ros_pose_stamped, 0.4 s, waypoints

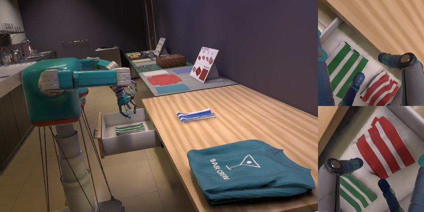R 382 69 832, 30 -1 -95, -95 8 -30, 37, tips 0 -25 123, 96 0 109, 0 25 123, -91 0 113. L 429 305 907, 53 -1 -85, 85 1 53, 33, tips 0 23 123, 93 0 112, 0 -23 123, -91 0 113. Base. Camera 325 -1601 1357, 13 95 -29, 98 -17 -11
right_pose: {position: {x: 0.3816, y: 0.0688, z: 0.8317}, orientation: {x: -0.670, y: 0.726, z: -0.109, w: 0.108}}
right_gripper: {position: 0.0372}
right_thumb: {thumb_x: 0.0000, thumb_y: -0.0252, thumb_z: 0.1232}
right_index: {index_x: 0.0961, index_y: 0.0000, index_z: 0.1087}
right_middle: {middle_x: 0.0000, middle_y: 0.0254, middle_z: 0.1234}
right_ring: {ring_x: -0.0912, ring_y: 0.0000, ring_z: 0.1129}
left_pose: {position: {x: 0.4293, y: 0.3049, z: 0.9073}, orientation: {x: 0.678, y: 0.681, z: 0.192, w: 0.200}}
left_gripper: {position: 0.0333}
left_thumb: {thumb_x: 0.0000, thumb_y: 0.0234, thumb_z: 0.1229}
left_index: {index_x: 0.0927, index_y: 0.0000, index_z: 0.1116}
left_middle: {middle_x: 0.0000, middle_y: -0.0233, middle_z: 0.1226}
left_ring: {ring_x: -0.0912, ring_y: 0.0000, ring_z: 0.1129}
base: {forward: 0.0000, left: 0.0000, turn_left: 0.000}

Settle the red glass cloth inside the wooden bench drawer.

right_pose: {position: {x: 0.3379, y: 0.0852, z: 0.7961}, orientation: {x: -0.669, y: 0.727, z: -0.109, w: 0.108}}
right_gripper: {position: 0.0373}
right_thumb: {thumb_x: 0.0000, thumb_y: -0.0253, thumb_z: 0.1232}
right_index: {index_x: 0.0959, index_y: 0.0000, index_z: 0.1093}
right_middle: {middle_x: 0.0000, middle_y: 0.0255, middle_z: 0.1234}
right_ring: {ring_x: -0.0946, ring_y: 0.0000, ring_z: 0.1097}
left_pose: {position: {x: 0.4294, y: 0.3050, z: 0.9072}, orientation: {x: 0.680, y: 0.681, z: 0.189, w: 0.194}}
left_gripper: {position: 0.0338}
left_thumb: {thumb_x: 0.0000, thumb_y: 0.0227, thumb_z: 0.1229}
left_index: {index_x: 0.0953, index_y: 0.0000, index_z: 0.1091}
left_middle: {middle_x: 0.0000, middle_y: -0.0234, middle_z: 0.1226}
left_ring: {ring_x: -0.0948, ring_y: 0.0000, ring_z: 0.1094}
base: {forward: 0.0001, left: 0.0000, turn_left: 0.000}
